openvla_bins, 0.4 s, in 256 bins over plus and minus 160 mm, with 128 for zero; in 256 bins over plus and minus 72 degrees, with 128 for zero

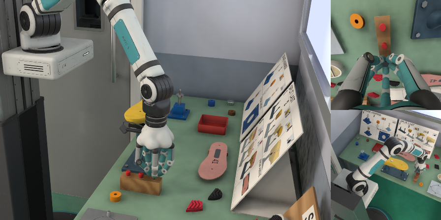R -31 176 1163, -3 93 37, 95 -9 31, 11, tips 0 -14 145, 12 -4 146, 7 10 145, -8 11 146, -14 -4 146. Base. Camera 1521, 3 -93 -37

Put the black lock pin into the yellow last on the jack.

129 92 114 128 128 128 35 128 128 128 128 128 129 128 128 128 128 128 128 128 128 129 128 128 128
